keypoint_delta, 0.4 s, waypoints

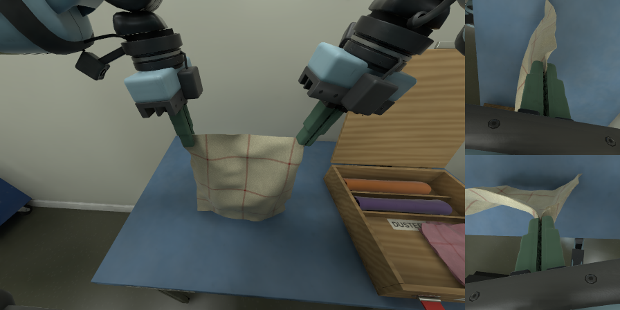R 127 154 218, -25 96 10, 97 25 5, 2. L -82 170 235, 12 99 -1, 8 0 100, 2. Base. Head 5 42. Camera 449, 0 67 74, 100 0 0

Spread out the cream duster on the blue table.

R499504493509504495501502491 L507492489489501495490501504 B500500500 E500500
